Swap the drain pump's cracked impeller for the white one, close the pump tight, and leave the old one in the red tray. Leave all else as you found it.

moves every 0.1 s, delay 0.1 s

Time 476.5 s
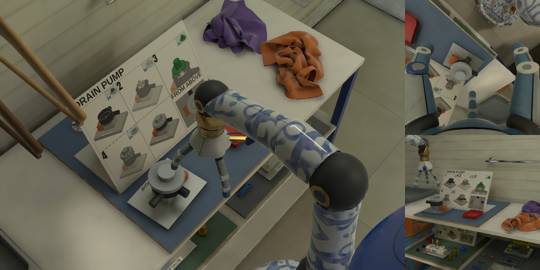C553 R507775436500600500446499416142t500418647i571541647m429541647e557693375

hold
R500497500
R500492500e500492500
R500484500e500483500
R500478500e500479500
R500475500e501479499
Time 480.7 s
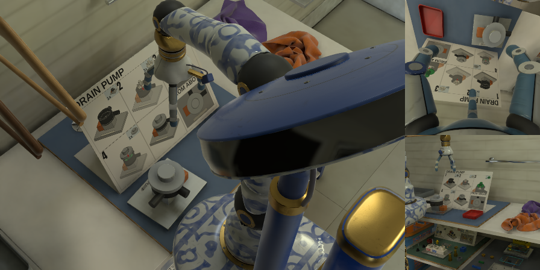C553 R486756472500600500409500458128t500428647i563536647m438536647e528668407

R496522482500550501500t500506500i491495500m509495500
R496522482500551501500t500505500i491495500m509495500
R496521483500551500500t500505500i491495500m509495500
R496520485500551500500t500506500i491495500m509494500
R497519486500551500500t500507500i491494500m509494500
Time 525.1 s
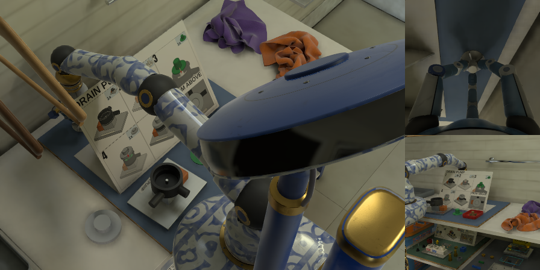C553 R414824511499600501453499588022t500482646i517510646m483510646e478741463

Rt500504500i496498500m503498500
R500500500t500505500i496497500m503498500
Rt500499500i501500500m503498501
Rt500501499i498498499m501500500
Rt500510495i488492493m511494494
Rt500518491i479487487m519489487
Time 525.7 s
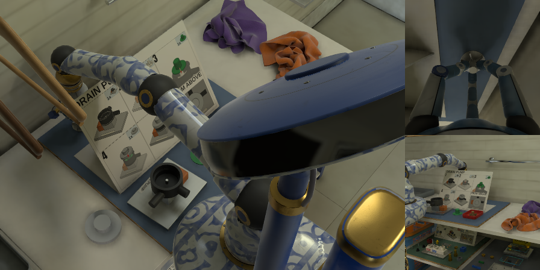C553 R414823511499600501453498588016t500485647i514509647m486508647e478741463

Ri479488486m519489487
hold
Ri480488487
hold
R500498500
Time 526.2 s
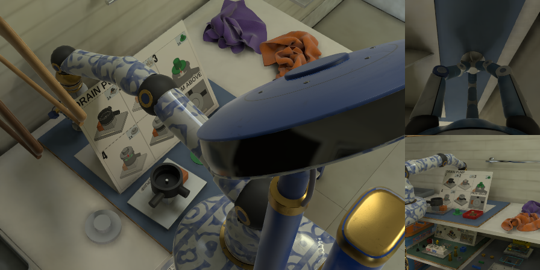C553 R414824511499600501453498588012t500487646i512508646m488507646e478741463

R498489497500497500500
R496480492500494500500
R489477479500488500500
R482479465500483500500
R479483456500480500500
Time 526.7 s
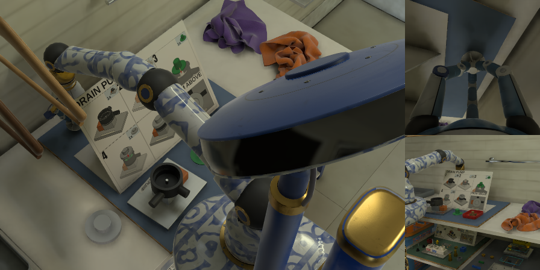C553 R410815504498600501441498581012t500487646i512508646m488507646e478735461

R480486452500478500500e494480488
R483488449499478499500t500516491i479488486m520489487e498482488
R488488448499479499500
R496486448499479500500
R504484449499479500500t500518489i476486483m522488484
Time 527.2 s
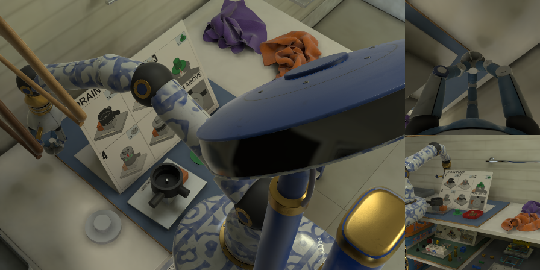C553 R401808477498600501414498551012t500487646i512508646m488507646e476722454

R515482452499479500500t500521488i474485481m525486482
R524481457499479499500t500521487i473484479m526485480
R534480464499479499500
R541482470499478499500e534466498
R547484477499478499500e538469500
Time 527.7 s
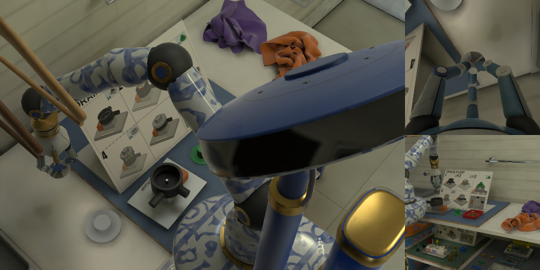C553 R413798453498600501401497512011t500488646i512508646m488507645e486702448

R550487483499479499500e540471498
R553491489499479499500
R555494495498479498500
R555496500498479498500
R555499503499479499500
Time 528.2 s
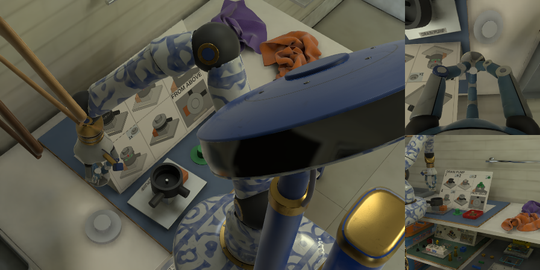C553 R441793445498600500404498471011t500488646i512508646m488507645e508686445

R555502506499479499500e542487496
R555503508499479499500e541491497
R552505510499480499500e538494496
R547507510500481499500e534497496
R537508509500485499500
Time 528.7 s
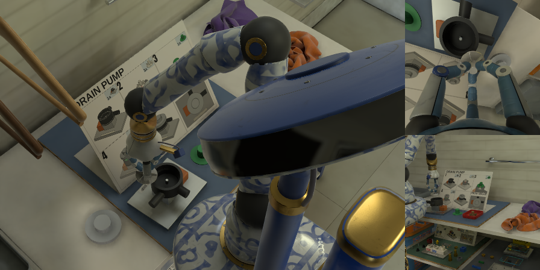C553 R471795448498600499424498435011t500488646i512508646m488507645e531679441

R526507507500490499500
R513504504500494499500
R504501501500498499500t500518490i475486483m523487484
Rt500514492i480489487m519490488
hold
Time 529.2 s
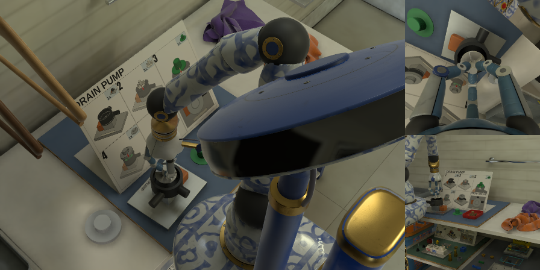C553 R480797450499600499433498425011t500488646i512508646m488507645e539679441

R500501501
R500506501
R501511501
R501513500
R500511500t500516491i479488486m520489486
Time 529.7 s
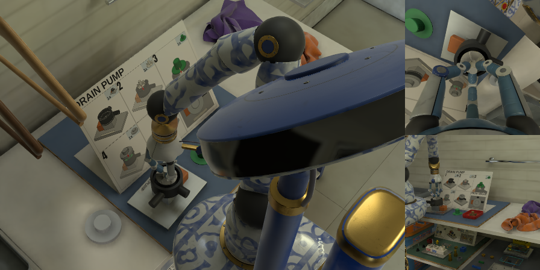C553 R481801451499600498433498426011t500487646i512508646m488507645e538680443

R500506500t500518490i476486484m523488484
R500502500t500515492i480489487m519490488
hold
hold
R500501500
R500503499
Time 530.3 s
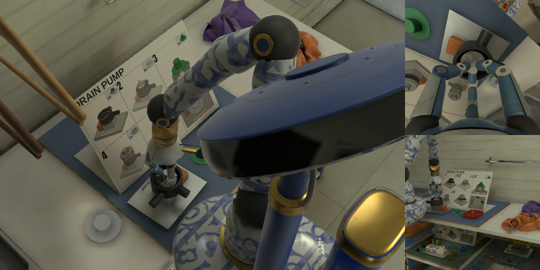C553 R481803451499600499433498426011t500487646i513508646m488507645e536681445

R500504499
R500505500
R500505500
R500505500
R500505500
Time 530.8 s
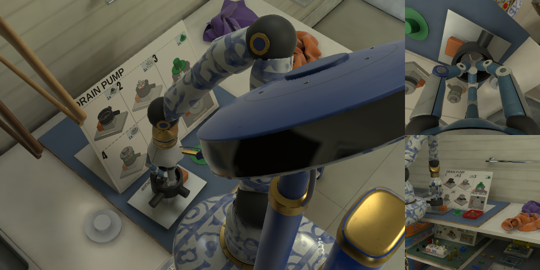C553 R481806450499600499433498426011t500487646i513508646m488507645e534682446

R500505500
R500503500
R500501500
hold
hold
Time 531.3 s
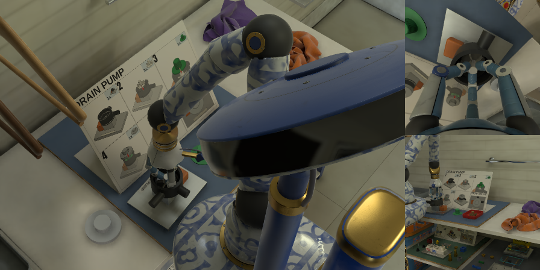C553 R480808450499600499433499426011t500487646i513508646m488507645e533683447

Rt500508497i489494495m510495495
R500499500t500501500i499500500m501500500
R500498500t500499500i501500500m499500500
R500498500t500499499i501501499m499501499
R500497500t500498499i501501499m499501499
R500497500t500497499i502501499m498501499
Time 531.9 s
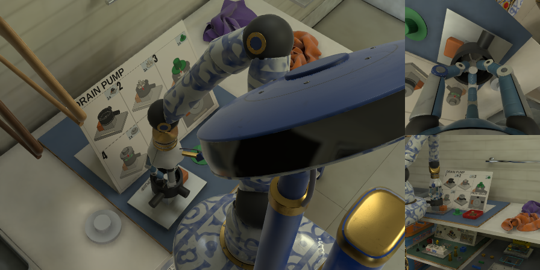C553 R480807450499600499433499426016t500485646i515509646m486508646e533682447

R500498500t500494500i504502500m496503500
Rm496502501
hold
Rt500499501
R500498500
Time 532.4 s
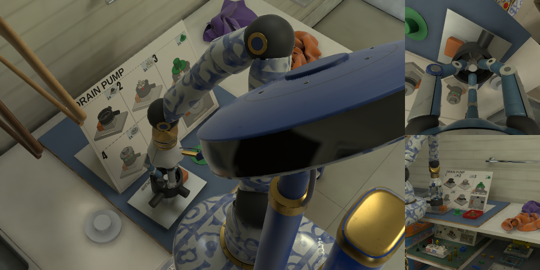C553 R480807450499600499433499426026t500479646i518511646m482510646e534682447

R500489500
R502479502t500497500i503501500m497502500
R511478514t500491500i507504500m493504500
R520482528t500492500
R526491537e529505503
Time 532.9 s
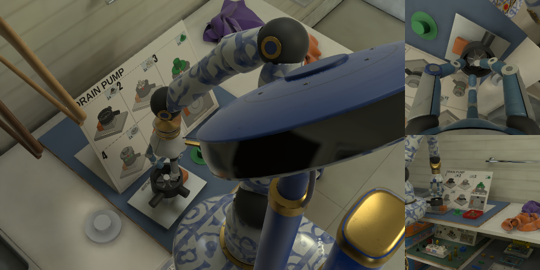C553 R484799455499600499433499426035t500474647i522513646m478513646e539679441

R528502541e525511511
R527515540501500499500e518515518
R525524537
R523529533
R520530528
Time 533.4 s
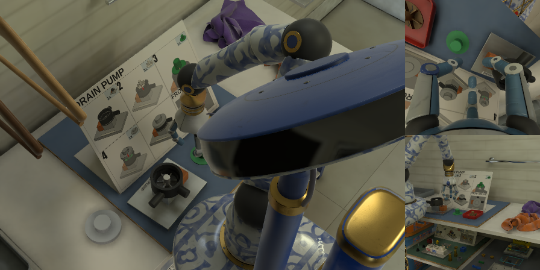C553 R498805475499600498433498426042t500471647i525515646m475514646e552686448

R515526519
R510520512
R505511506
hold
hold
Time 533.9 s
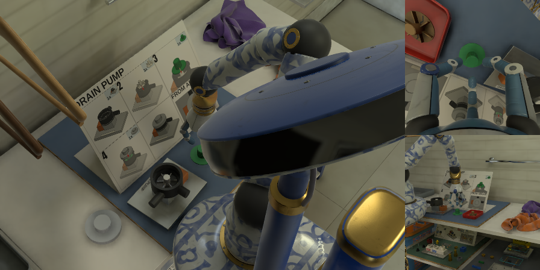C553 R505815483500600499433499426042t500471647i526515646m475514646e555694457

hold
R499507500501500500500
R498514500
R498515500
R500513500t500503500i498499500m502499500
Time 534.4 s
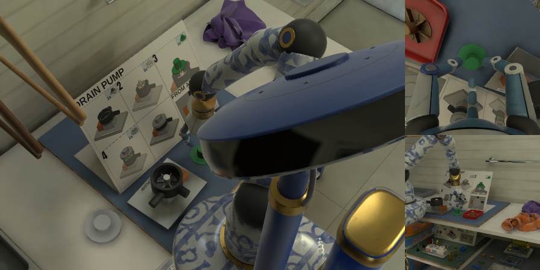C553 R504819483500600500433500426042t500471647i526515646m475514646e553695458

R500512500t500509500i493496500m507496500
R500511500t500511500i490494500m510495500
R500507500t500503499i497498499m503499499
Rt500510496i488493495m512493495
Rt500517492i480488489m519489489
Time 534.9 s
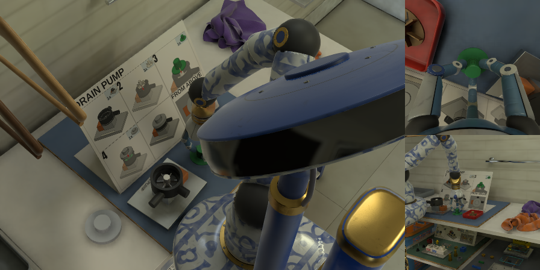C553 R504824483500600500433500426027t500479647i519511646m481511646e551698462

Rt500520490i476486486m524486486
Rt500515493i481489490m518489490
hold
R500498500m518490490
R500489500
R499479499e506489488
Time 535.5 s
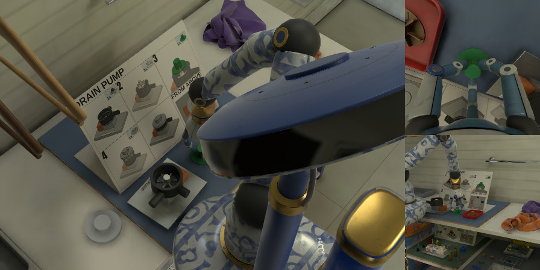C553 R504824483500600500433500426023t500481646i517510645m483510645e551698462

R497468496e507483482
R494460493500500499500t500517491i479487487m520488488e506478476
R490457487t500519490i476486485m523487486e503477472
R486458482t500521489i474485483m525485484e500477471
R482463475
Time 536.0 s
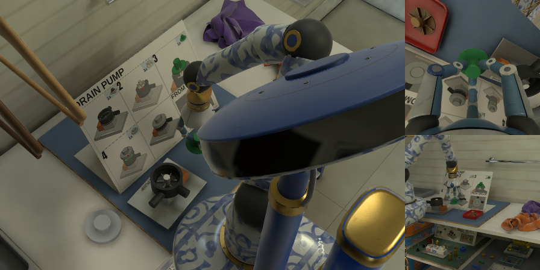C553 R500804479501600501433501426023t500481645i517510645m484510645e553688450

R478471468
R474482463
R472492461
R474501462
R477508465
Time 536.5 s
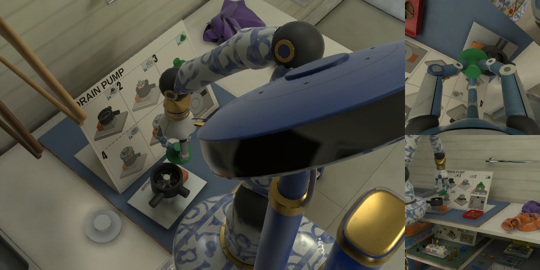C553 R487793460501600501433502426022t500481645i517510645m483510645e545678437

R483512473499500501500
R489512483
R494507492
Rt500518490i477486485m523487486
Rt500514493i482489489m518490490
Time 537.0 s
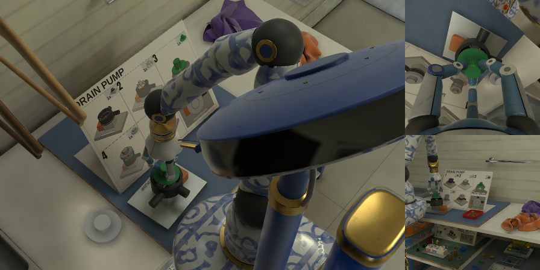C553 R480798450501600500433501426022t500481645i517510645m483510645e536677438

R500500500
hold
R501502500
R501505500
R501506500
R501505501
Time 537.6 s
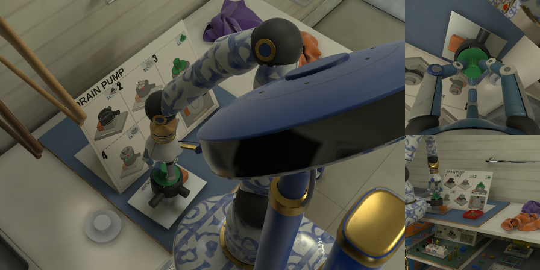C553 R480799450500600500433500426023t500481646i518510645m483510645e536678439

R500505500
R500505500
R500505500
R500505500
R500505500
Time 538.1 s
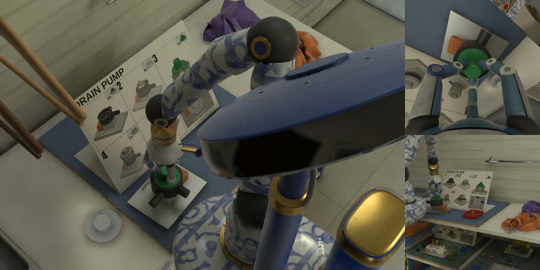C553 R480802450500600500433500426023t500481646i518510645m483510645e534679441

R500505500t500511495i486492493m514492493
R500505500t500504499i495497498m505497498
R500505500t500499500i501500500m499500500
Rt500499500i501501500m499501500
Rt500498500i501501500m499501500
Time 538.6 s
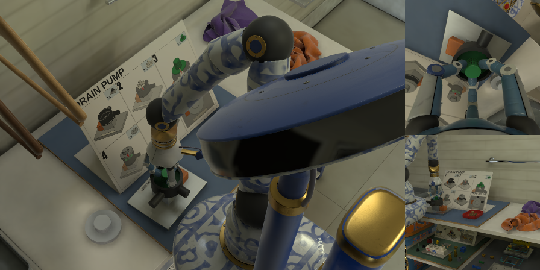C553 R480805450500600500433500426026t500479646i519511646m482510646e532680443

Ri502501500m499501500
Rt500494500i505503500m495503500
Rt500493500i505503500m494503500
hold
Rm497502501
R500498500i501501501m498501501
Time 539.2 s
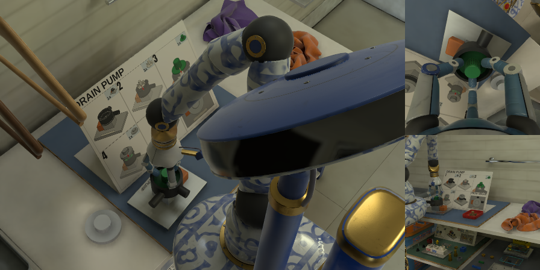C553 R481805450500600500433501426039t500472646i524514646m476514646e532680443

R500490500
R497481499500498500500t500496500i503502500m497502500e511494490
R486478492500488500500t500491500i508504500m492504500e506497495
R473481484500478500500e496502504
R463491479500472500500
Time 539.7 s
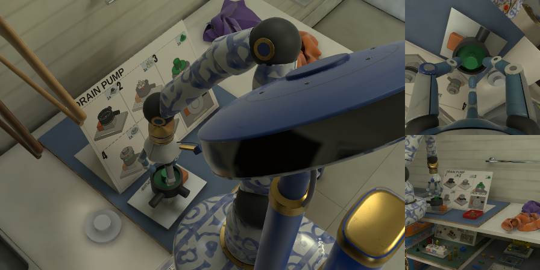C553 R478798449500600501439501421048t500468646i527516646m473516647e535678440

R459501476499469500500
R459512476499468500500
R460520477499468501500
R462526478500468501500
R465529480500469501500
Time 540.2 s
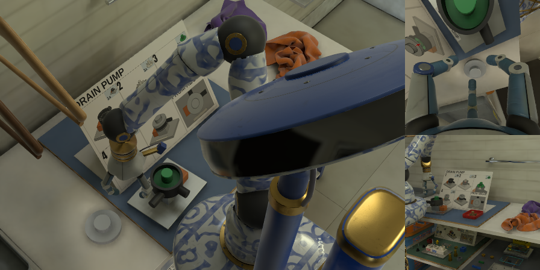C553 R456800437501600500493500400059t500462646i533519647m467519647e518688452

R468529481500470501500
R472527483500472501500
R479523487500478501500e473526506
R487518492500485501500e483519505
R494510496500492501500
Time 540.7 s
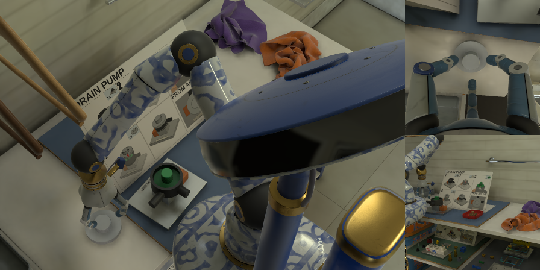C553 R439816427501600500545499411060t500462646i533519647m467519647e497705459

hold
hold
hold
R501506501
R502513501500500501500
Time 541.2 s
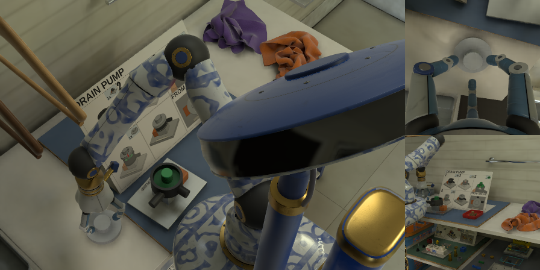C553 R438818426500600500551500414060t500462646i533519647m467519647e494707459

R501514500
R501512500t500502500i498499500m503499500
R500511500t500508500i493496500m507496500
R500511500t500511500i490494500m511494500
Rt500511500i490494500m511494500
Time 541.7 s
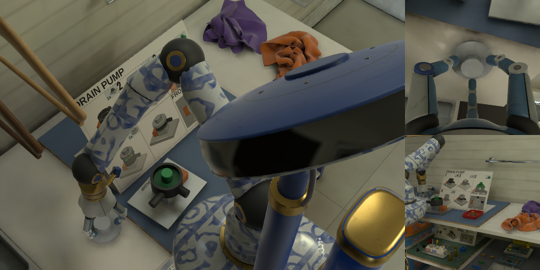C553 R438825427500600500551500414055t500465646i531518647m469518647e492710460

Rt500503500i496498499m504498499
R501500500t500510496i486492494m514492494
Rt500518491i476486486m524486486
R500500500t500522489i472484483m528484483
Rt500521490i472485484m527484484
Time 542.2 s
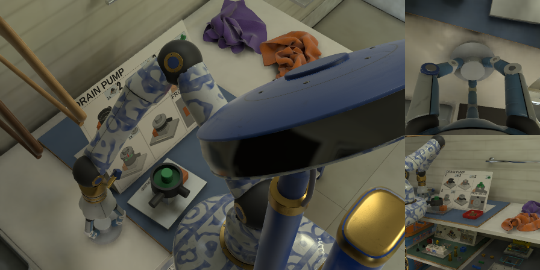C553 R438827426499600500551500414040t500472646i525514646m476514646e491711460

R500498500m526484485
R501488501501497500500
R503476502501493500500i473485485
R508465504500485500500e525483504
R515457507500478500500e535481506
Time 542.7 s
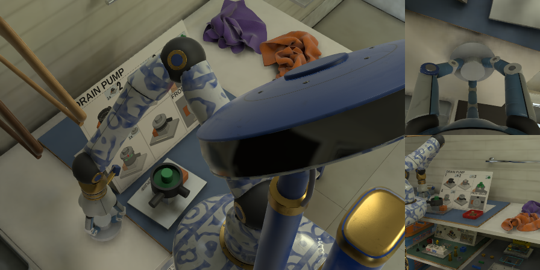C553 R439821427499600501556501417039t500473645i524513646m476514646e494708459

R521454510500475499500e542479505
R526455512500473499500e546481505
R531459517499473499500e552485506
R536466521499473499500e555492507
R540476524500473499500e557500508
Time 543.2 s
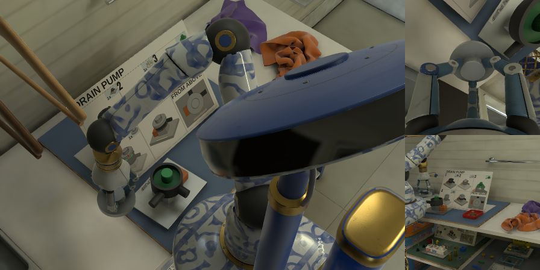C553 R451797433499600500587501451039t500473645i524513646m477514646e518697461

R543486527500473499500e558508508
R544496528500474499500e556514508
R540503527500476499500e550518507
R530507521500481499500e536517505
R520509514500486499500
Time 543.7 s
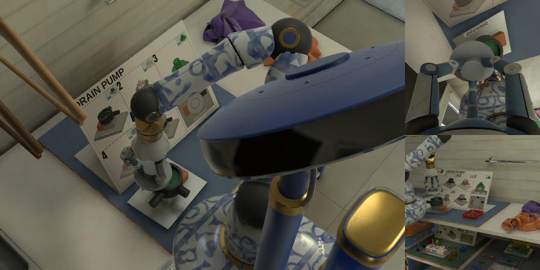C553 R474791446499600500600501499039t500473645i524513646m477514646e550701465

R510506507
R503502502501498499500
hold
hold
R501507500i472486485m525483485
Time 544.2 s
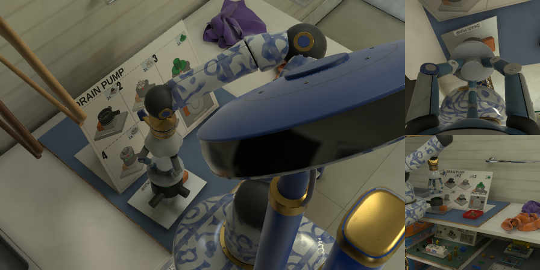C553 R480794450500600501599500512039t500473645i524513646m477514646e556705465

R501514500
R501513500
R501509500
R500506500
R500505500
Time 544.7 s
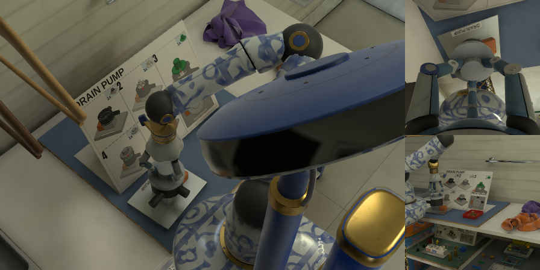C553 R480799450500600501599500512039t500473645i524514646m476514646e554706467

R500503500
hold
hold
R500500500500523500500
R500500500500546500500
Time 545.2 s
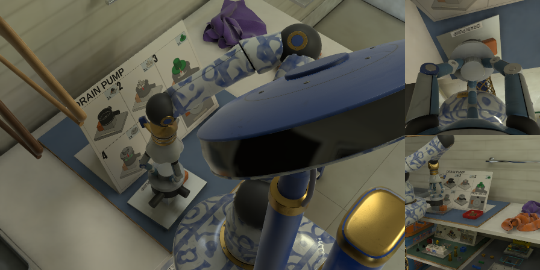C553 R480801450500600501599500512039t500473645i524514646m476513646e554707467

R500500500500554500500
R500500500500555500500e492481487
R500500500500554500500
R500500500500554500500
R500500500500554500500
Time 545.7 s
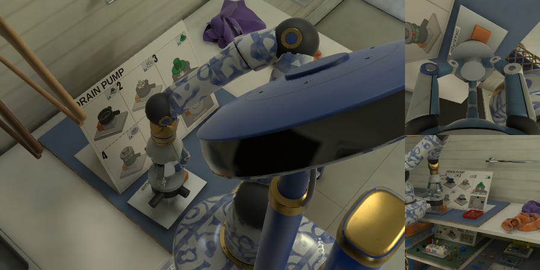C553 R480801450500600500566500425039t500473645i524514646m476514646e549696460

R500500500500554500500
R500500500500554500500
R500500500500554500500
R500499500500554500500e486484481
R500499500500553500500
